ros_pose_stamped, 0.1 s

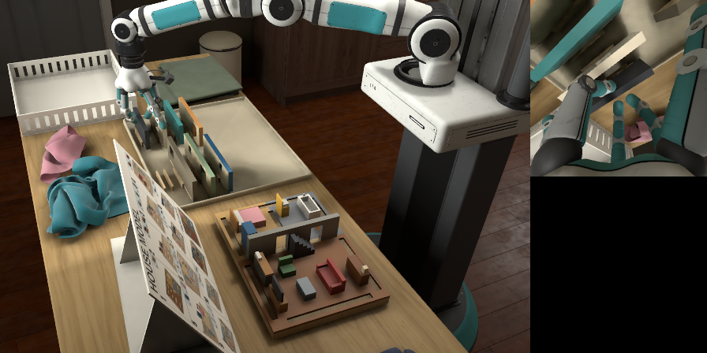R 694 -380 85, 0 7 -100, 100 2 0, 24, tips 0 -20 146, 113 -37 129, 12 16 146, -12 16 146, -112 -37 129. Base. Camera 920 954 867, -34 -73 -60, -92 40 3
pose: {position: {x: 0.6937, y: -0.3800, z: 0.0845}, orientation: {x: -0.698, y: -0.715, z: -0.027, w: 0.025}}
gripper: {position: 0.0242}
thumb: {thumb_x: 0.0000, thumb_y: -0.0202, thumb_z: 0.1462}
index: {index_x: 0.1129, index_y: -0.0366, index_z: 0.1290}
middle: {middle_x: 0.0119, middle_y: 0.0165, middle_z: 0.1463}
ring: {ring_x: -0.0119, ring_y: 0.0159, ring_z: 0.1463}
little: {little_x: -0.1125, little_y: -0.0366, little_z: 0.1295}
base: {forward: 0.0000, left: 0.0000, turn_left: 0.000}

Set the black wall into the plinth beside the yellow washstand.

pose: {position: {x: 0.6941, y: -0.3804, z: 0.0736}, orientation: {x: -0.698, y: -0.715, z: -0.027, w: 0.024}}
gripper: {position: 0.0244}
thumb: {thumb_x: 0.0000, thumb_y: -0.0201, thumb_z: 0.1462}
index: {index_x: 0.1132, index_y: -0.0368, index_z: 0.1291}
middle: {middle_x: 0.0123, middle_y: 0.0169, middle_z: 0.1463}
ring: {ring_x: -0.0122, ring_y: 0.0162, ring_z: 0.1466}
little: {little_x: -0.1119, little_y: -0.0365, little_z: 0.1298}
base: {forward: 0.0000, left: -0.0001, turn_left: 0.000}
